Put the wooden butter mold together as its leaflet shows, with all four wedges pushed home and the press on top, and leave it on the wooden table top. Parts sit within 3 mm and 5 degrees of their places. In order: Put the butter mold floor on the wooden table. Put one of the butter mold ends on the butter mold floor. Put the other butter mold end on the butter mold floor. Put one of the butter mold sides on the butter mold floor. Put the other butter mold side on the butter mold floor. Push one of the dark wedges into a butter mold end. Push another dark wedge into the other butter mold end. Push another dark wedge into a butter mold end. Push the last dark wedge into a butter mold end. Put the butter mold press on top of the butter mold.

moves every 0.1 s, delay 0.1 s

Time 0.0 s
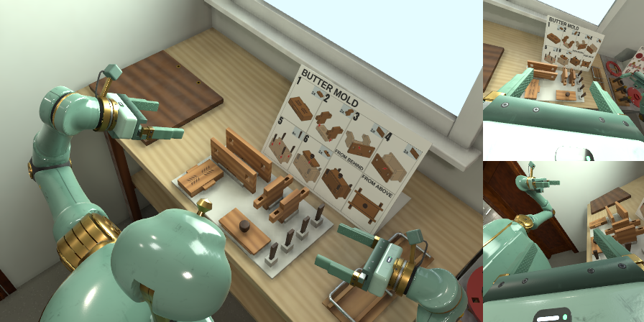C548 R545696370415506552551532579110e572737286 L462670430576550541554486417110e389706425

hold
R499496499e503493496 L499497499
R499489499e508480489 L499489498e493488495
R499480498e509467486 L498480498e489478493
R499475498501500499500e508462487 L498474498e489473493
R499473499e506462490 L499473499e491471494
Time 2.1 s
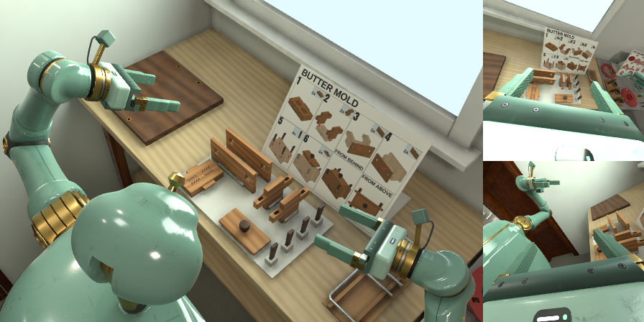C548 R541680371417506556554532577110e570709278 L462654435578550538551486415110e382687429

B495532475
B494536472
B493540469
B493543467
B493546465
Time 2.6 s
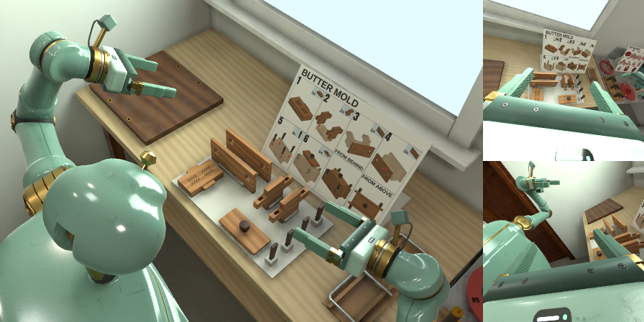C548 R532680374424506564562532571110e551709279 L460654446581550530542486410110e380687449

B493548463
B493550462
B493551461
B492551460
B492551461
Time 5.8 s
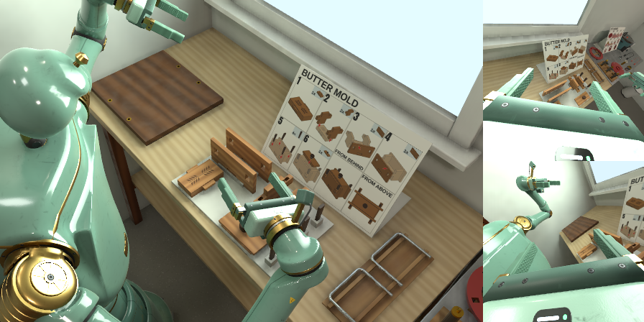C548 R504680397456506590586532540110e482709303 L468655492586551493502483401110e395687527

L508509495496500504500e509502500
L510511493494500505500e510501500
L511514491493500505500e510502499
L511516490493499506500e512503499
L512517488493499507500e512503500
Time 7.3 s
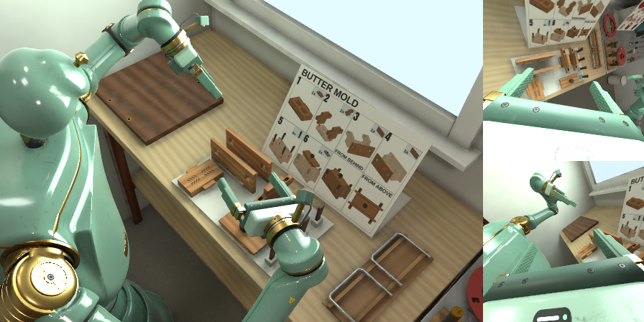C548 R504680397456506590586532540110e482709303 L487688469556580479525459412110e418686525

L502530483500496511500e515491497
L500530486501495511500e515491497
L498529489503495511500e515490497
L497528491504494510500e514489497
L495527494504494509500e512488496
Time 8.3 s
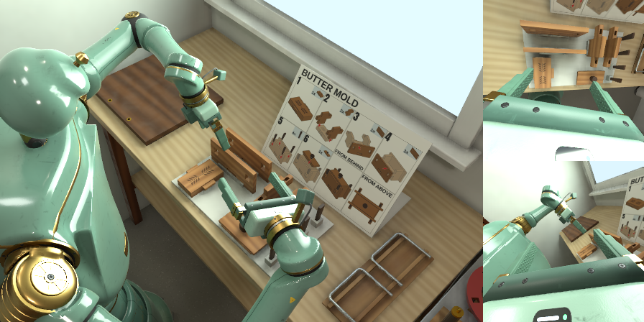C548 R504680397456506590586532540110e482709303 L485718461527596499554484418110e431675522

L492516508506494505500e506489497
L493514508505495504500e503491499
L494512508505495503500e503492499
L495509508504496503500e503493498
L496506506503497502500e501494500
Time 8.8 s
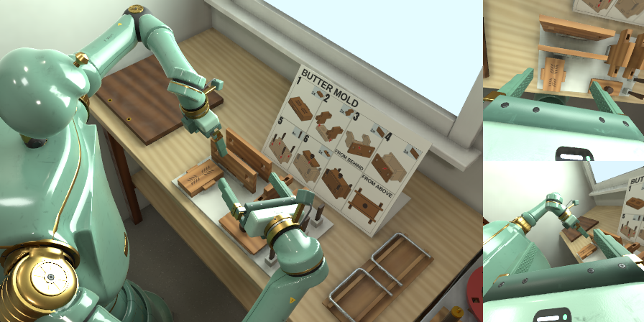C548 R504680397456506590586532540110e482709303 L481726466519598511564496423110e433670521

L497504505502498501500e500496500
L497503503502498501500e501498500
hold
hold
hold
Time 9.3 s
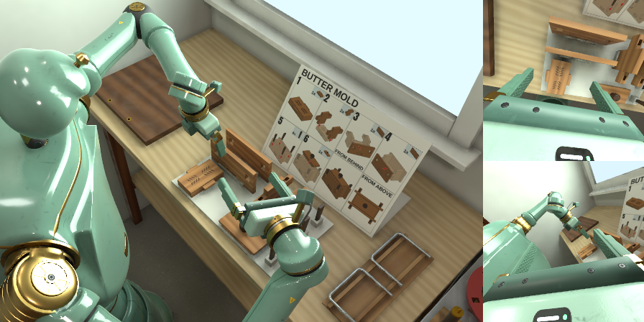C548 R504680397456506590586532540110e482709303 L480728468517597515566500425110e434669521

hold
R501498493502501503500 L500507501
R502497484505501507500 L501517502500500500470
R505495472509502513500 L501530503
R508493462512504518500 L502539504500499500500
R513490453515506521500 L501544504
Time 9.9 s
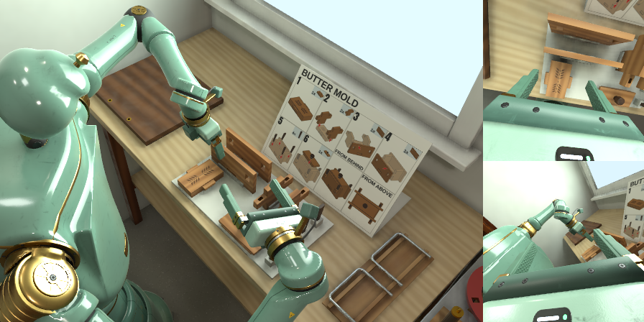C548 R506679389459492591582540541110e475715297 L481738469516598515566500425080e434675521

R517488445517507524500 L501545504500499500500
R521487441517509524500 L500540502
R524487440517511523500 L499532500
R527487441516512522500 L499522500
R530488441515513521500 L499514500
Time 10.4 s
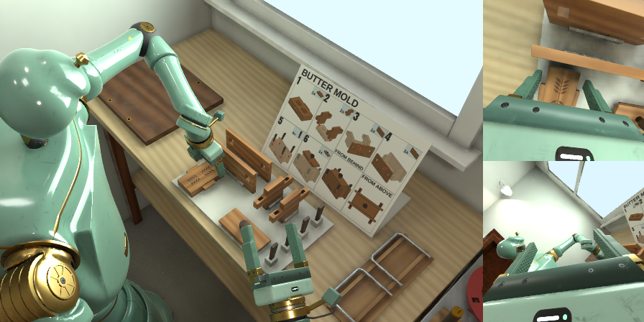C548 R517673359486454587568560543110e459723287 L481758470515598516567501426080e435684520

R533488442513513520500 L500506500
R535489445511514519500
R536492452509514517500
R536495461508513514500
R534497471506512511500 L500500500
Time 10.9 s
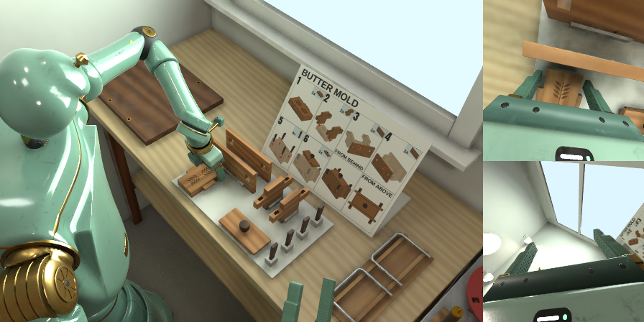C548 R534668331524439575555572541110e452723282 L481761470516597516567501426080e435685519

R530500481504510509500
R522500488503508507500
R515500493502505505500
R508500497501503502500
hold
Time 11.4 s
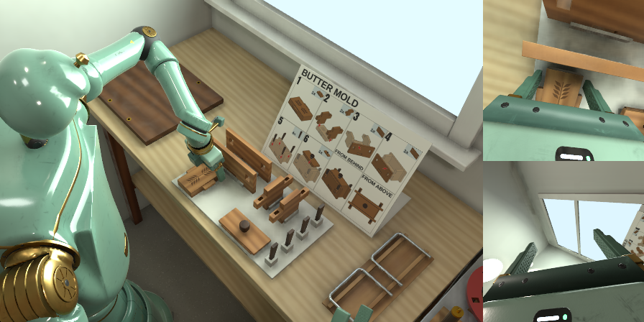C548 R547668323542439567551577538110e454722282 L481761470516597516567501426080e435685519

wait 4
R499499500
hold
hold
hold
L499500500500500500460
L499500500500500500460
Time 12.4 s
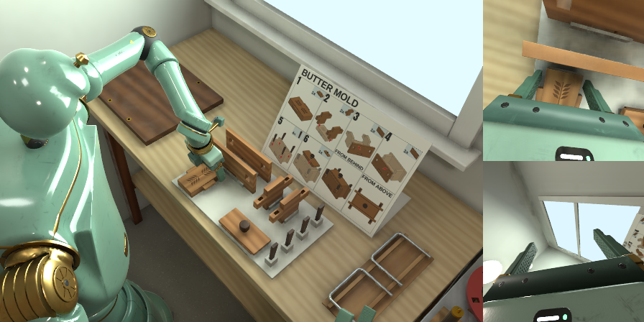C548 R547668323542439567551577538110e454722283 L481761470516597516567501426080e435685519

L499499500500500500460
L500499500500500500490
L500499500500500500490e501496500
L500499500500500500490
hold
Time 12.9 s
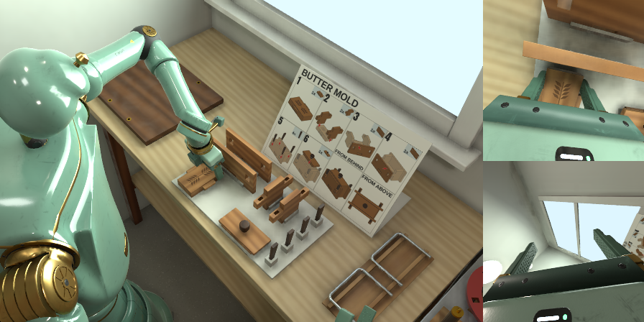C548 R547667323542439567551577538110e454722283 L481761470516597516567501426064e435684519

hold
hold
hold
R499499500
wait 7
L499490500
L499478500
L500464500
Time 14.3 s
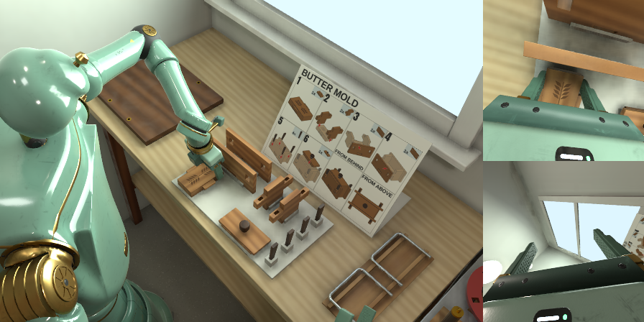C548 R547668323542439567551577538110e454722283 L481758470516597516567501426064e435682520

L500453500
L502448504500499500500
L503449510500498501500
L506458518500496501500
L510469525500495500500
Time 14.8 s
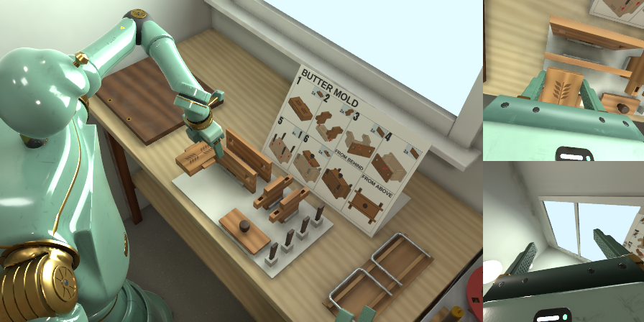C548 R547668323542439567551577538110e454722283 L483732474515598515569500428064e430671523

L515480535501493500500
L518490544501491500500
L522499553500489500500
L524506559500487499500
L525509563501487499500e497501501
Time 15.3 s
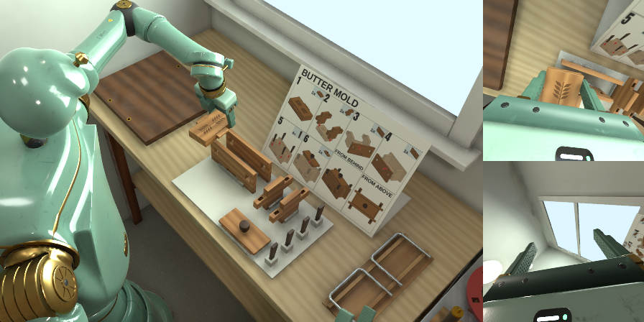C548 R547668323542439567551577538110e454722283 L491728495512598517579501439064e424670525

L525510564501487499500e503500499
L525510562501487499500
L524512561501487499500
L522517555501489499500
L519524547501491499500
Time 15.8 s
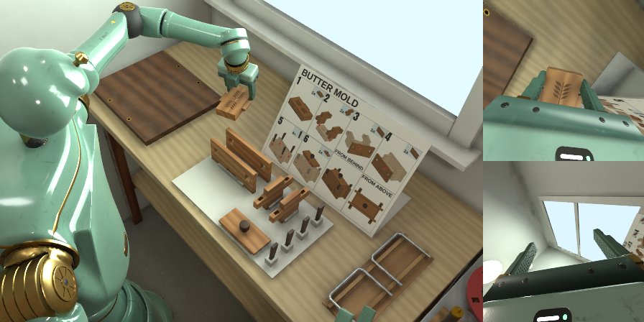C548 R547668323542439567551577538110e454722283 L504734529508598520592500460064e429672523

L515533536501493500500
L511540527501494500500
L507541516
L503538508501499499500
L501531503
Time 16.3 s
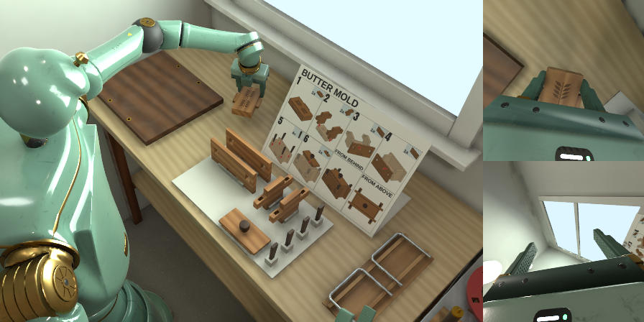C548 R547668323542439567551577538110e454722283 L510753544506598521595501469064e439682518

L500523500
L500514499
L499508499
L499503499
L499501500500500500525
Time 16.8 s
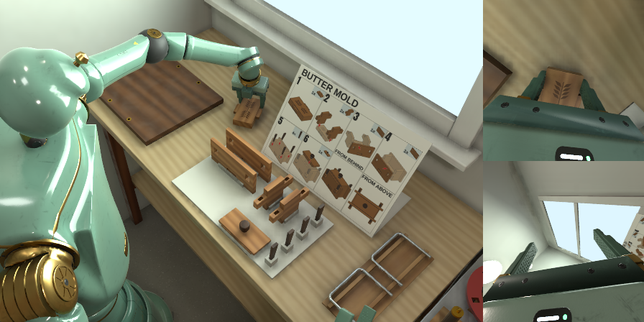C548 R547668323542439567551577538110e454722283 L510762544506597522595501470064e440686516

hold
hold
hold
hold
hold
L500491500
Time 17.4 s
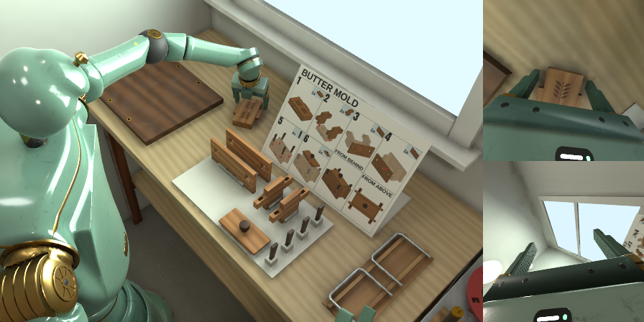C548 R547668323542439567551577538110e454722283 L510763544506597522595501470089e440686516

L500481499
L499468499
L499460498500500500460
L499460493500501500460
L499466486500502500472
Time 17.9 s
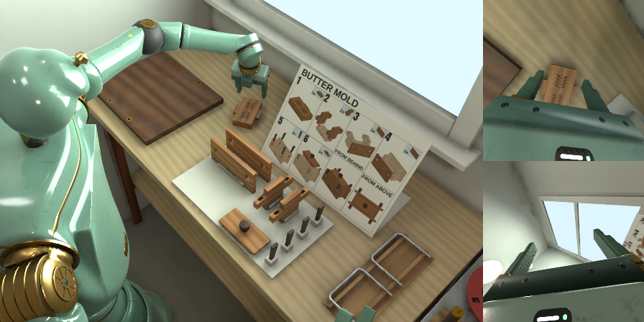C548 R547668323542439567551577538110e454722283 L510746543507597522595500469049e436678520

L498473477501503500500
L498481467501504500500
L498488455501506499500
L498492444501508499500
L497494438502509499500e505493498
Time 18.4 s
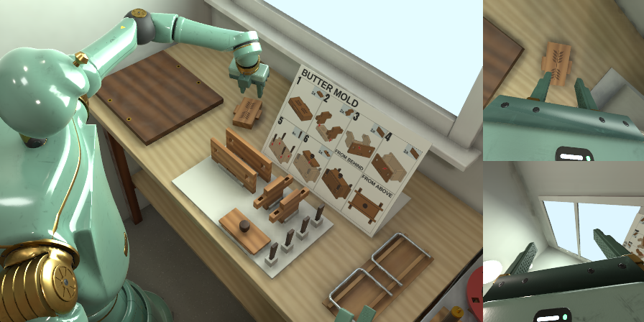C548 R547668323542439567551577538110e454722283 L510736520511596524591500459046e433673522

L497494435502510499500
L500494434501510499500
L504494435501510499500
L509494436502510499500
L514494435502510499500
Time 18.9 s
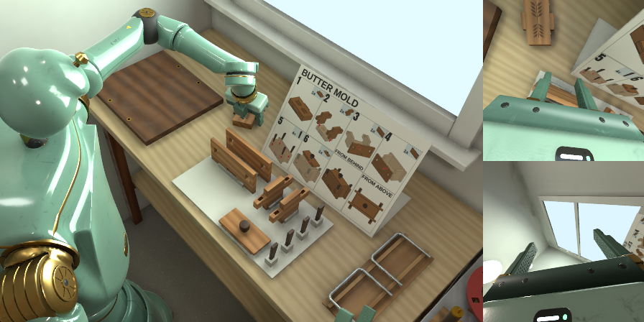C548 R547667323542439567551577538110e454722283 L511733489518595525583500444046e443671516

L518493437502509499500
L520493439501509499500
L520494443501509499500
L518495448502508499500
L515497456502507499500
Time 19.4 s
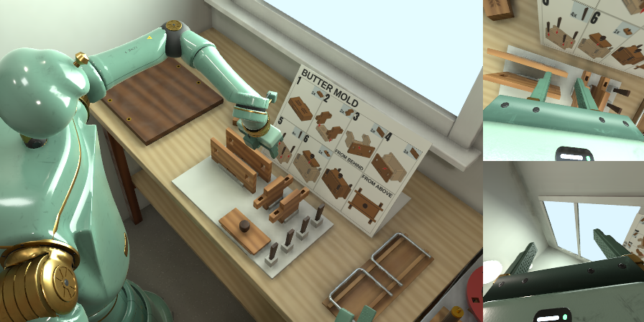C548 R547668323542439567551577538110e454722283 L522730457523594526573501432046e462669498

L512500465501506499500
L508507475500504499500
L505513484500503499500
L503515492
L501512497
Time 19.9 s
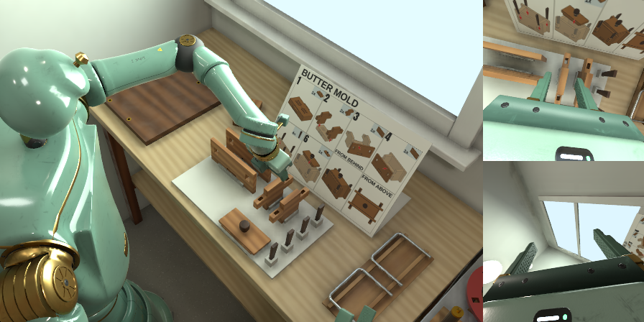C548 R547668323542439567551577538110e454722283 L526735445525593525568501427046e469672488

L500507499
hold
hold
hold
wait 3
L499508500
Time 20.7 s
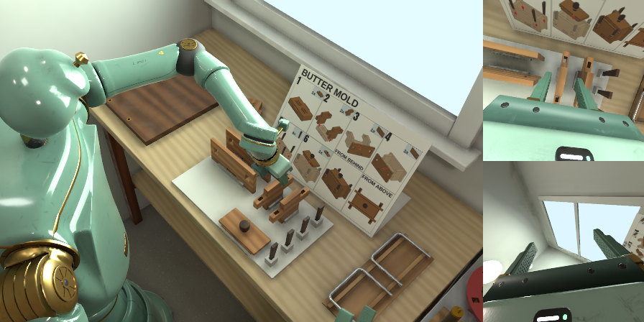C548 R547668323542439567551577538110e454722283 L526736445526593525568501427046e469673488

L498517500499500500500
L498524499
L499526499499500500484
L499523499
L499515500
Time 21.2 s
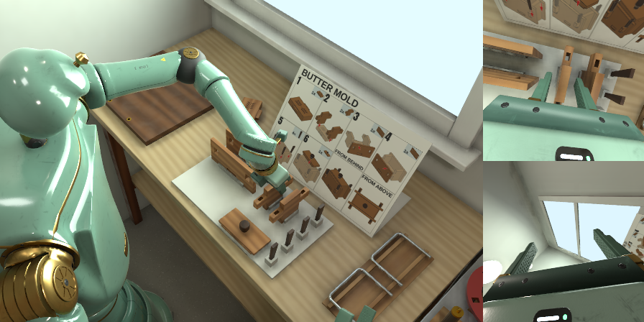C548 R547668323542439567551577538110e454722283 L526749445525594524568500427030e469680487

L499507500
hold
hold
L500499500
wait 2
L500499500500500499470
hold
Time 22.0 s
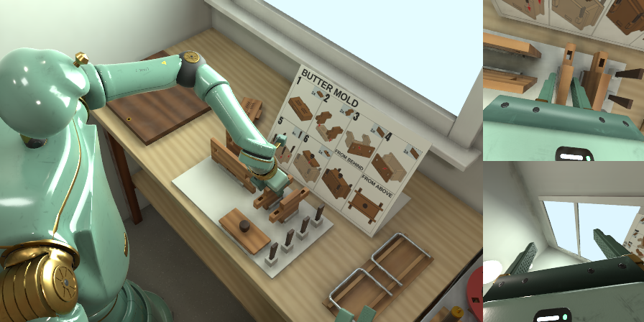C548 R547668323542439567551577538110e454722283 L526750445526594524568500427027e468682487

L499500500
hold
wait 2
L499490500
L499479501
L499465503500501500500
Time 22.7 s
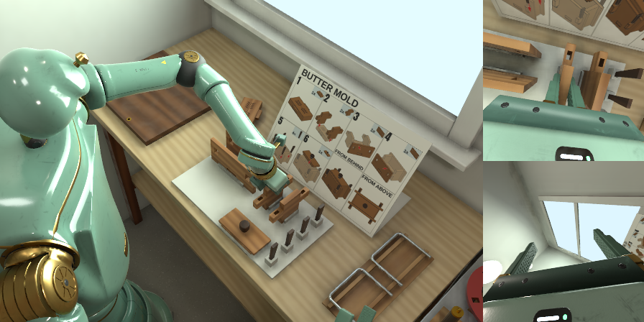C548 R547668323542439567551577538110e454722283 L526747445526593524568500427015e468679488

L498455507501502501500
L495453515501506501500
L492456524500510500500
L489464535500515500500
L486472544500519500500
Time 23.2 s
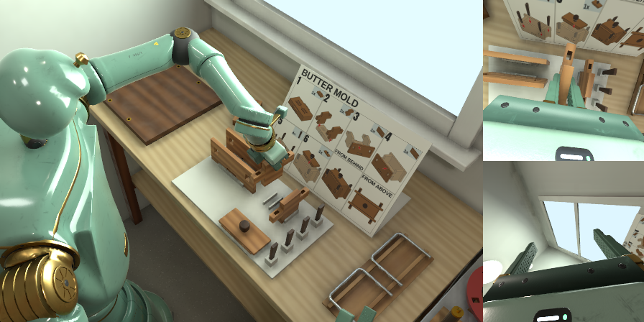C548 R547668323542439567551577538110e454722283 L523725452529593521559500419015e461666499

L482481553500522501500
L480486559500525501500
L480489562500526500500
L479490562500527500500
L480491560500526500500
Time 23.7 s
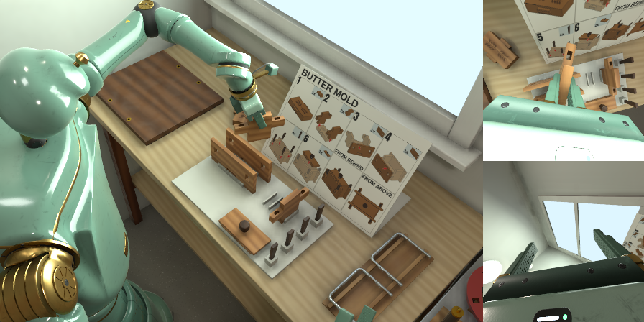C548 R547668323542439567551577538110e454722283 L514717482535594506518500402015e432665522

L481494557501525500500
L483502550501522500500
L485511542500518500500
L489523531500513500500
L492533523501510500500
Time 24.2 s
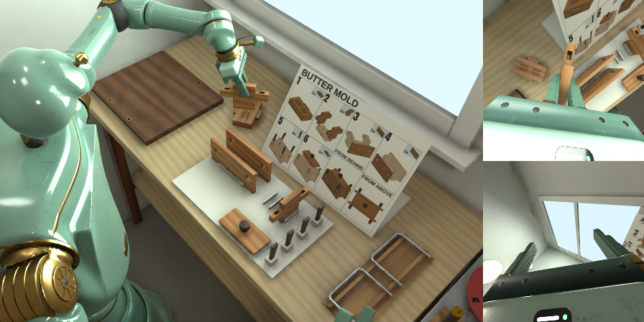C548 R547668323542439567551577538110e454722283 L504718509534594492479499402015e414669528

L495543514501506500500e496507501
L497549507500503500500
L498544502
L499537500
L499526499
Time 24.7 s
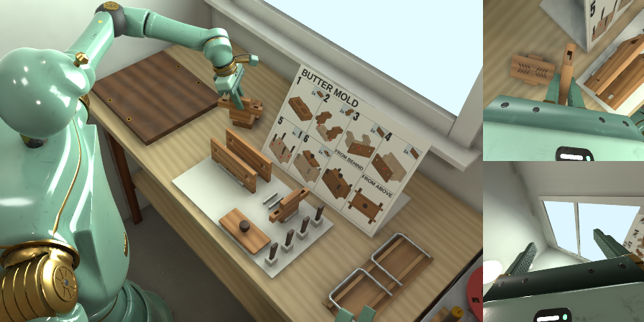C548 R547668323542439567551577538110e454722283 L502743515533594490470500404015e414674528

L499517500
L499508500
hold
L500499499
hold
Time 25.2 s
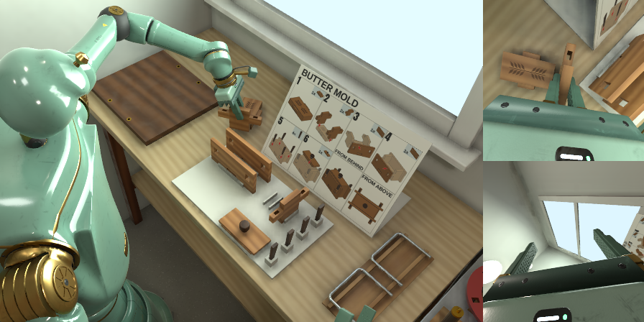C548 R547668323542439567551577538110e454722283 L502748515533594490471500404015e415675527

hold
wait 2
L500502502500501500500
L501506504
L501508506500501500500
L502507507500501499500
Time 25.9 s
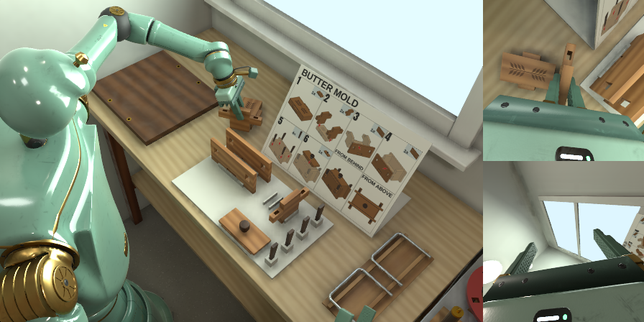C548 R547668323542439567551577538110e454722283 L503750516533594490470500405015e416676527

L502505506
L501503506
hold
L500500501500500500531
hold
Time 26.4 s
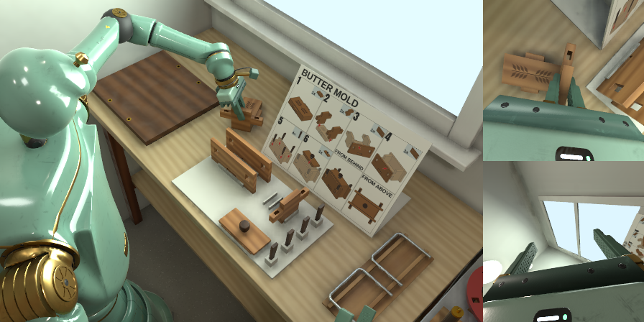C548 R547668323542439567551577538110e454722283 L504752518534594489469500405021e417677527

hold
hold
hold
hold
L500491500
L500481500
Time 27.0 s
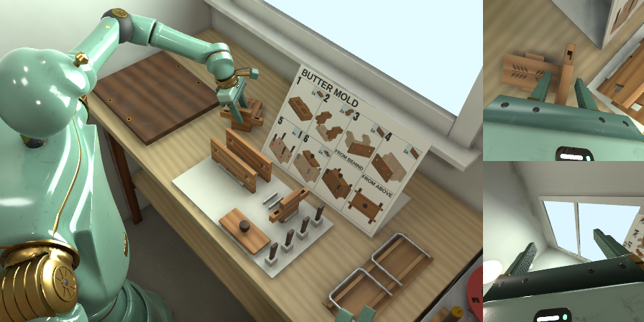C548 R547668323542439567551577538110e454722283 L504751518534594489469500405046e417676527

L501473497500499500500
L503471492500498500500
L506476484500495499500
L509484475500491499500
L514491462500486498500
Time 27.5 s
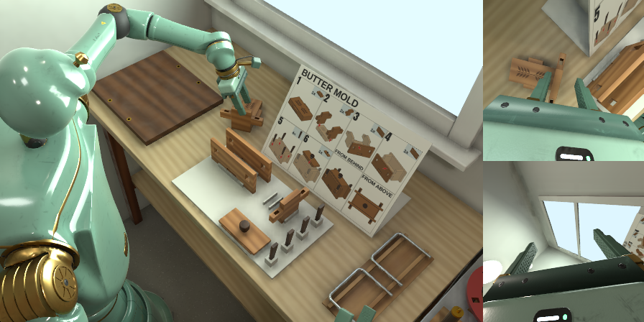C548 R547668323542439567551577538110e454722283 L506738512535593492477500403046e417673527

L519495452500483497500e527495493
L522497444501480497500e538496488
L523496440501479497500e545498483
L523496439500478497500
L523496440500478496500
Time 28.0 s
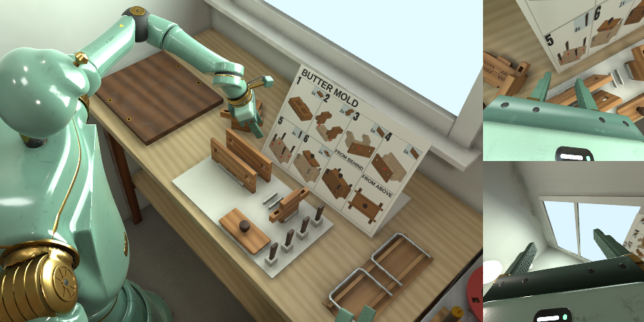C548 R547668323542439567551577538110e454722283 L520736480541591509517502401046e437672519

L523496440501478496500
L523497441501478496500
L522496440501478496500
L520496443501479497500e546495441
L518496450501482497500e537488442
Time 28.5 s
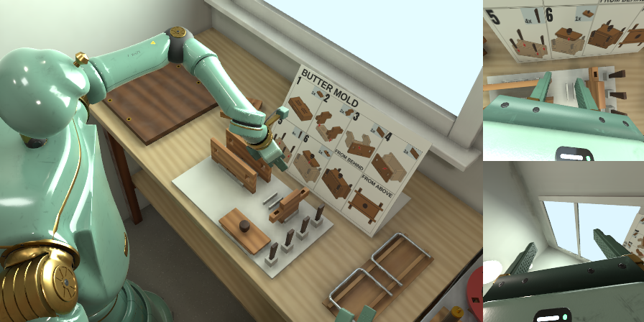C548 R547668323542439567551577538110e454722283 L532734448540588527554502416046e466672493

L516497457500485497500e527489448
L512498467500488498500
L508500476500491498500
L504504486500495499500e507499479
L502507493500498499500e503497489
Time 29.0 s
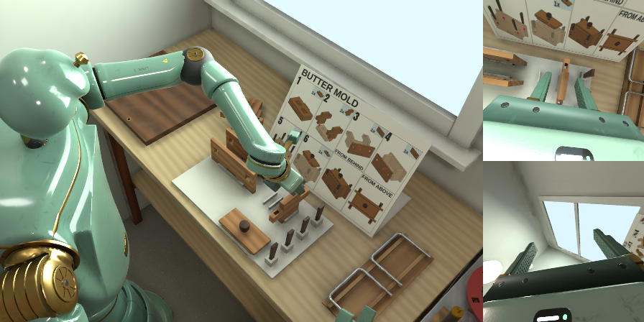C548 R547668323542439567551577538110e454722283 L537735434537586535568500427046e475669472

L501505498e501499496
Le500501500
L499500500
hold
hold
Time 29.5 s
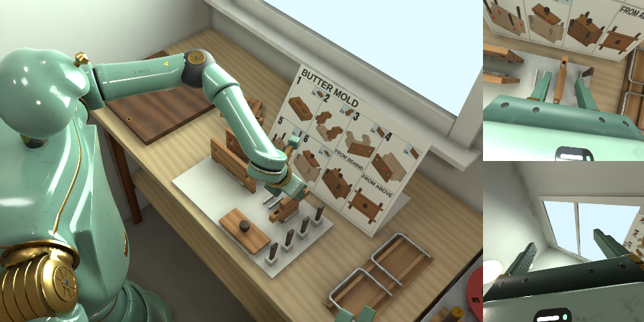C548 R547668323542439567551577538110e454722283 L537736434537586534568500427046e475669471

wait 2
L499508500
L499517500
L499525499
L498527499500500500484
L498522500e502510494
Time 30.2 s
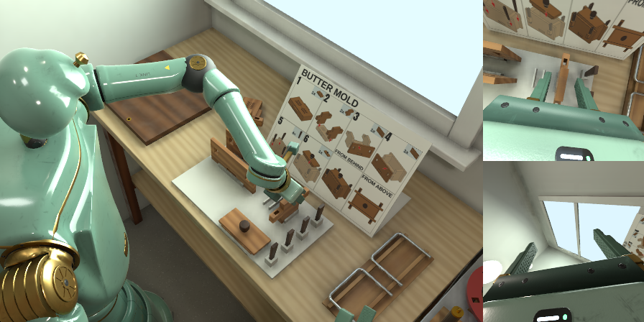C548 R547668323542439567551577538110e454722283 L537744434537586535568500427046e476675470

L499515500e502506494
L500506500500500500500e500504498
L499502500
hold
hold
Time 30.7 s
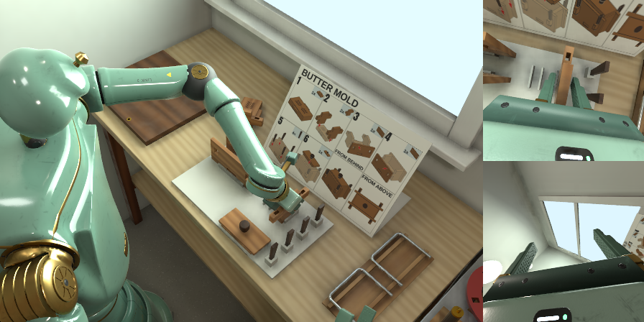C548 R547668323542439567551577538110e454722283 L536750434537586535568500427030e476677469

hold
hold
L499499500500500500470
hold
hold
L500499500
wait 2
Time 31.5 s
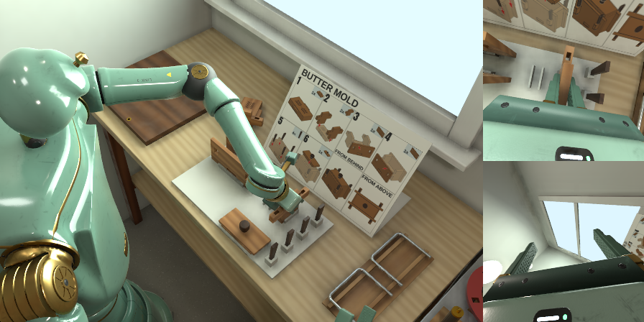C548 R547668323542439567551577538110e454722283 L536750434537586535568501427015e476677469

L500491500
L500480500
L499466500
L498457501
L497455504
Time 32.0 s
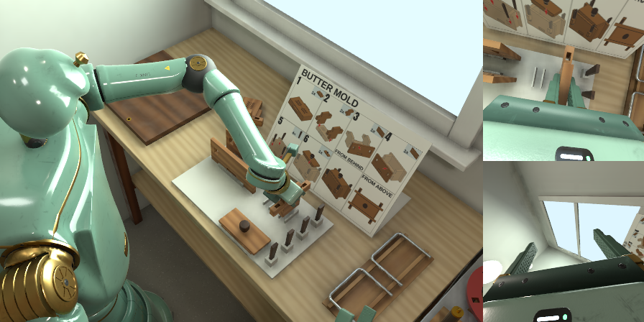C548 R547668323542439567551577538110e454722283 L536737434537586534568500427015e475668471

L494460508501501500500
L489469514501504500500
L484479521500506500500
L476489531500509501500
L469496540500511501500
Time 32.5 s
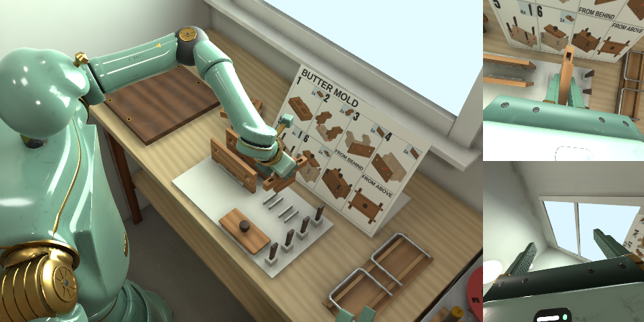C548 R547668323542439567551577538110e454722283 L529723443540586531561500421015e469658485

L463499547500512500500
L460500551500514500500
L459501552500514501500
L459501551500514501500
L462501552500515501500
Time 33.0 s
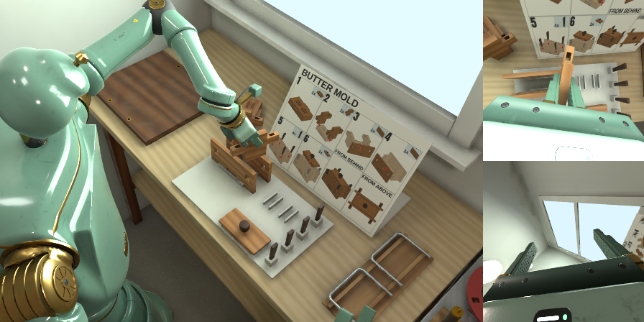C548 R547668323542439567551577538110e454722283 L509723469547586520539500408015e442659515

L467501554500515500500
L477501557500515500500
L488501560500515500500
L501500562500515500500
L511500563501515500500
